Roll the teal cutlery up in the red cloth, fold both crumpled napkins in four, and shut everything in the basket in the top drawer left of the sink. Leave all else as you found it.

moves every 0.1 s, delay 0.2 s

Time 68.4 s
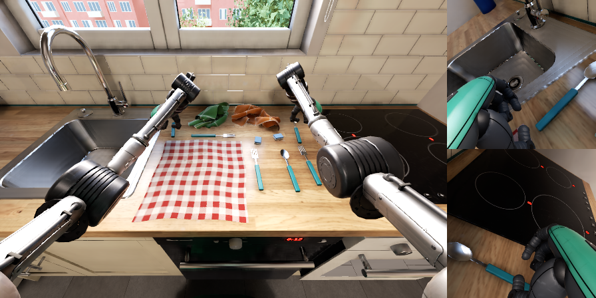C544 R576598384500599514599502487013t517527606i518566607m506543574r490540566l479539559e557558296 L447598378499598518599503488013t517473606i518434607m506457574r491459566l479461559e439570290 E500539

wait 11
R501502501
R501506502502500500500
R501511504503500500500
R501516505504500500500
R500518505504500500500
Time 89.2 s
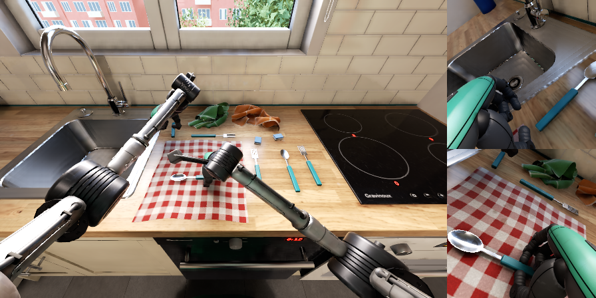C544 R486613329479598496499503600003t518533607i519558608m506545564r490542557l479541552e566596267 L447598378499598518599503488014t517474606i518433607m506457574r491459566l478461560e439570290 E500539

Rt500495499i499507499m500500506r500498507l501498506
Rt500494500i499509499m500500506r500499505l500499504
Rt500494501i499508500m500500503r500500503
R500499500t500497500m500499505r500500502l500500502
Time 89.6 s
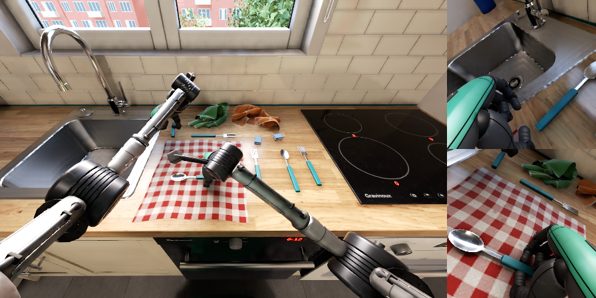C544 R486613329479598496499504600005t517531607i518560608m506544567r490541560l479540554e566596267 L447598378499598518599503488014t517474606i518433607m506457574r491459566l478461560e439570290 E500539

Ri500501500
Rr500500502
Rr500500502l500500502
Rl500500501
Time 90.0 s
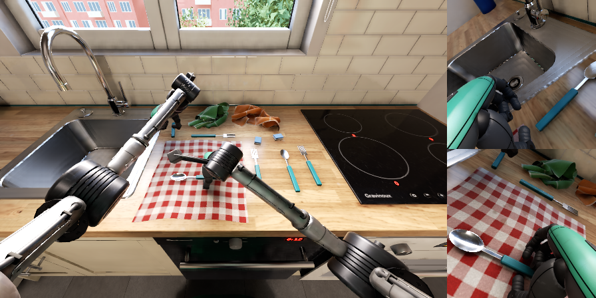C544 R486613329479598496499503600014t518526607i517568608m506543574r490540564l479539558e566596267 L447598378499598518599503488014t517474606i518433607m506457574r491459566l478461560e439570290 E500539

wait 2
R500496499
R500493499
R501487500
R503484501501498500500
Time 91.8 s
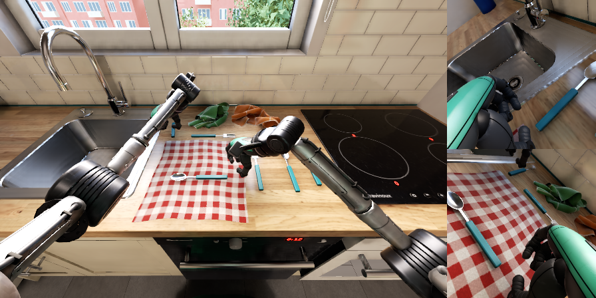C544 R510603332487599493450499586014t518526606i517568607m506543574r490540566l479539560e588589266 L447598378499598518599503488014t517474606i518433607m506457574r491459566l478461560e439570290 E500539

R528496503502482498500
R528497503502483498500
R527498503502483498500
R526498502502482499500
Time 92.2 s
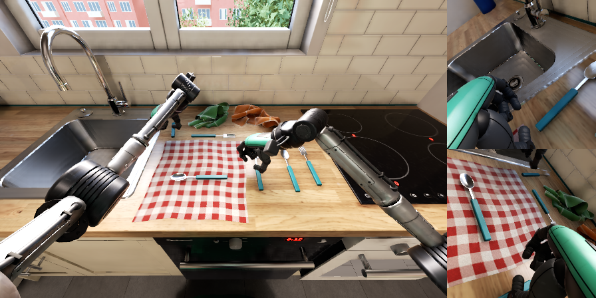C544 R522601334492599493430499571014t518526606i517568607m506543574r490540566l479539560e597584264 L447598378499598518599503488014t517474606i518433607m506457574r491459566l478461560e439570290 E500539

R525499502502482499500
R524500501501483499500
R524501501501483499500
R523501501502482499500
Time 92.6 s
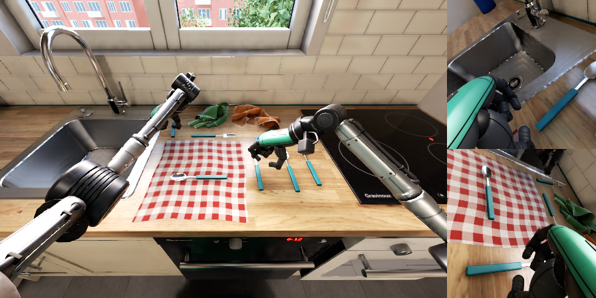C544 R533601335495600495414499552014t518526606i517568607m506543574r490540566l479539560e602580262 L447598378499598518599503488014t517474606i518433607m506457574r491459566l478461560e439570290 E500539

R524501501502482499500
R524501501502482499500
R524501501502482499500
R523502501502483499500
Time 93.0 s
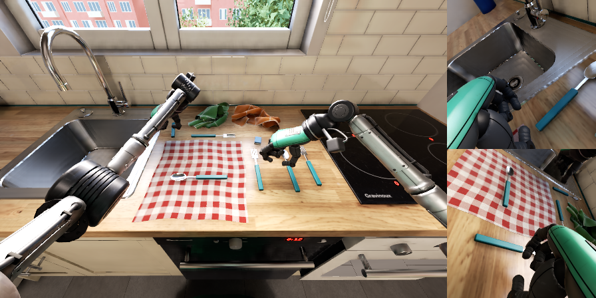C544 R542601335497600497404498529014t518526606i517568607m506543574r490540566l479539560e604577262 L447598378499598518599503488014t517474606i518433607m506457574r491459566l478461560e439570290 E500539

R522504502502485499500
R519506501501487499500
R514510500500491499500
R509513500500495499500
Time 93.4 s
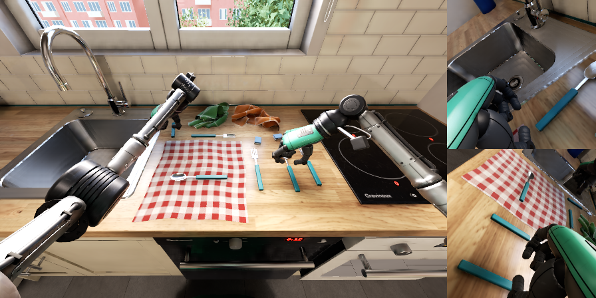C544 R552603336499600500400499506014t518526606i517568607m506543574r490540566l479539560e605575263 L447598378499598518599503488014t517474606i518433607m506457574r491459566l478461560e439570290 E500539

R504513500
R501509500
R500505500
hold
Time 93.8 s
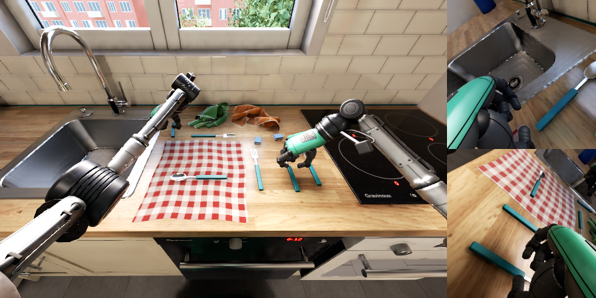C544 R555607336499600500400499499014t518526606i517568607m506543574r490540566l479539560e605575263 L447598378499598518599503488014t517474606i518433607m506457574r491459566l478461560e439570290 E500539

hold
hold
L500500502501499500500
L499502506502498499500
L499503511504496498500
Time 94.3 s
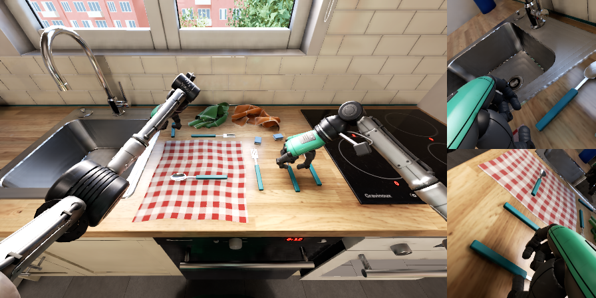C544 R555608336500600500400500499014t518526606i517568607m506543574r490540566l479539560e605576263 L447598378499598518599503488014t517474606i518433607m506457574r491459566l478461560e439570290 E500539

L499505515506494497500
L499506519508492497500
L498507522509492497500
L498509521508492497500
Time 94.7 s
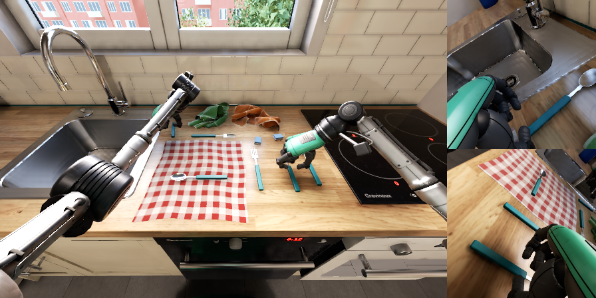C544 R555608336500600500400500499014t518526606i517568607m506543574r490540566l479539560e605576263 L447600383500597523600501493014t517474606i518433607m506457574r491459566l478461560e442568291 E500539

L498511518507493497500
L499512514505495498500
L500513510504497499500
L500511506
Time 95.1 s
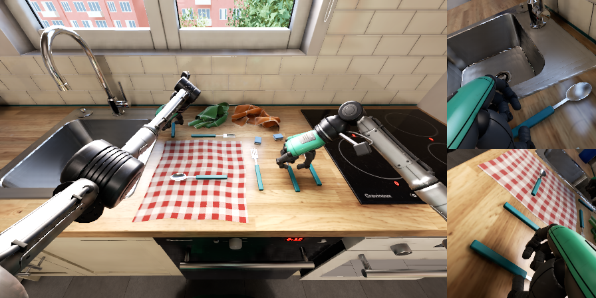C544 R555608336500600500400500499014t518526606i517568607m506543574r490540566l479539560e605576263 L446604392501594534600497505014t517474606i518433607m506457574r491459566l478461560e448561294 E500539

L500508503
hold
L500501500
hold
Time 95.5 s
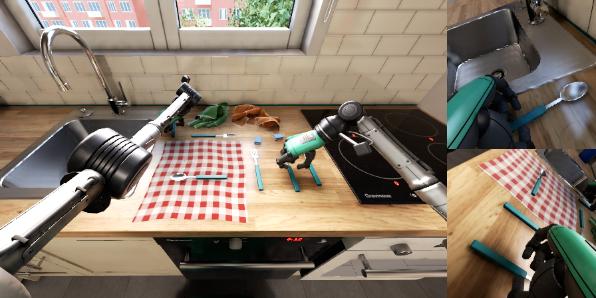C544 R555608336500600500400500499014t518526606i517568607m506543574r490540566l479539560e605576263 L446608394501593536600496507014t517474606i518433607m506457574r491459566l478461560e453556295 E500539

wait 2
L500501500
hold
L500502500
L500504500
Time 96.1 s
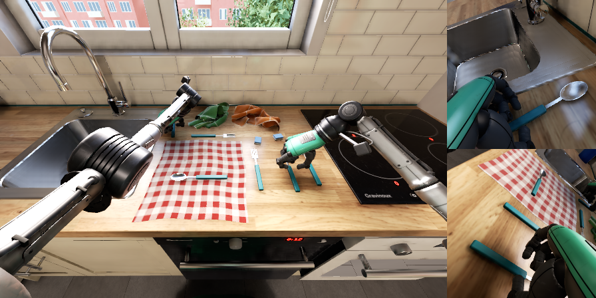C544 R555608336500600500400500499014t518526606i517568607m506543574r490540566l479539560e605576263 L446609395501593536600496507014t517474606i518433607m506457574r491459566l478461560e453556295 E500539

L500506500500500499500
L500505500
L499505500
L500505499
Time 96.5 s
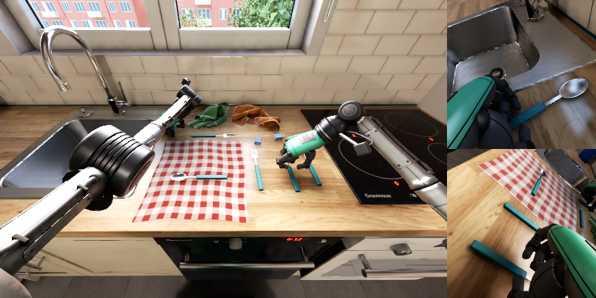C544 R555608336500600500400500499014t518526606i517568607m506543574r490540566l479539560e605576263 L446610395502593536600495507014t517474606i518433607m506457574r491459566l478461560e454555295 E500539

L500505499e506492502
L500506499e507491501
L500499500e499502500
Li499500501e496507500
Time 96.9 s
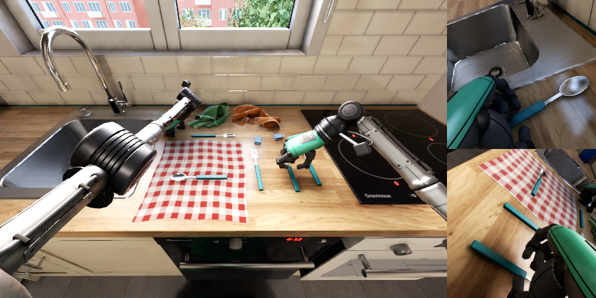C544 R555608336500600500400500499014t518526606i517568607m506543574r490540566l479539560e605576263 L446612395502593536600496507014t517474606i518433607m506457574r491459566l478461560e456554296 E500539

Li499501501
hold
hold
hold
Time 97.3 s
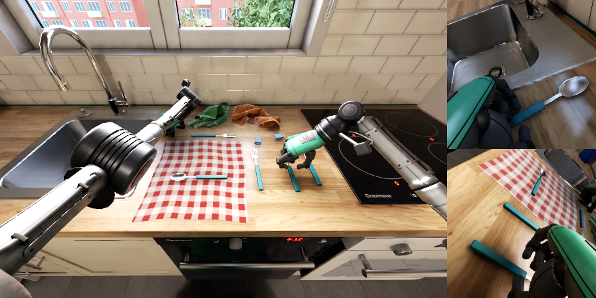C544 R555608336500600500400500499014t518526606i517568607m506543574r490540566l479539560e605576263 L446612395502593536600495507014t517474606i517433608m506457574r491459566l478461560e456553295 E500539

hold
R500501500
R500502500
R500503500
R499504500
